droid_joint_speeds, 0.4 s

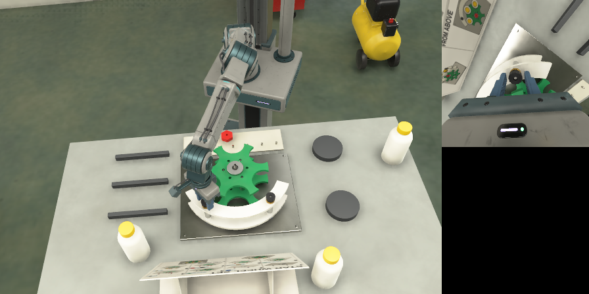R joints -23 57 -32 55 28 75 24, 724 106 127, 0 1 -100, -48 -88 -1, 38. Torso joints 551. Base. Camera 1306 450 1259, -56 -26 -79, -34 94 -7

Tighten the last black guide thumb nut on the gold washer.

[0.16, -0.08, 0.41, 0.02, -0.37, -0.09, -1.90, 0.65, 0.000, 0.000, 0.000, 0.000]
